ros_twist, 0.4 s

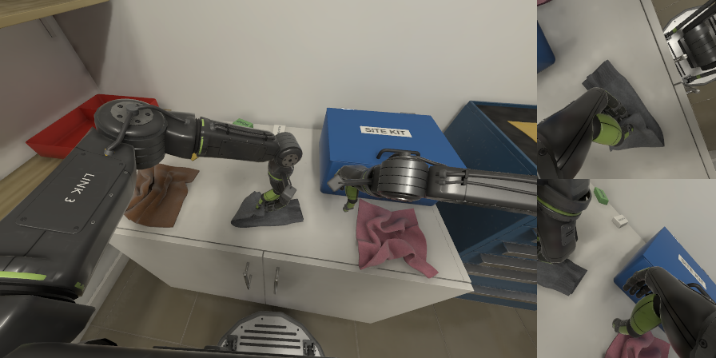R 439 -184 124, 1 0 -100, 99 11 1, 54, tips 15 12 124, 21 81 125, 4 82 125, -13 82 122, -28 84 110. L 440 43 52, -10 71 -70, -10 69 71, 2, tips 13 -41 123, 18 -59 126, 3 -58 124, -12 -53 122, -28 -54 109. Base. Head 3 49. Camera 101 2 574, 66 3 -75, 5 -100 0

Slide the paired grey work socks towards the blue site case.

right_twist: {linear: {x: 0.000, y: 0.000, z: 0.000}, angular: {x: 0.00, y: 0.00, z: 0.00}}
right_gripper: {position: 0.055}
right_thumb: {thumb_x: 0.000, thumb_y: 0.000, thumb_z: 0.000}
right_index: {index_x: 0.000, index_y: 0.000, index_z: 0.000}
right_middle: {middle_x: 0.000, middle_y: 0.000, middle_z: 0.000}
right_ring: {ring_x: 0.000, ring_y: 0.000, ring_z: 0.000}
right_little: {little_x: 0.000, little_y: 0.000, little_z: 0.000}
left_twist: {linear: {x: 0.000, y: -0.008, z: -0.017}, angular: {x: 0.03, y: 0.03, z: 0.05}}
left_gripper: {position: 0.000}
left_thumb: {thumb_x: -0.001, thumb_y: -0.004, thumb_z: 0.000}
left_index: {index_x: 0.000, index_y: 0.000, index_z: 0.000}
left_middle: {middle_x: 0.000, middle_y: 0.000, middle_z: 0.000}
left_ring: {ring_x: 0.001, ring_y: 0.003, ring_z: 0.002}
left_little: {little_x: 0.000, little_y: 0.000, little_z: 0.000}
cmd_vel: {linear: {x: 0.000, y: 0.000}, angular: {z: 0.000}}
head: {pan: 0.00, tilt: 0.00}
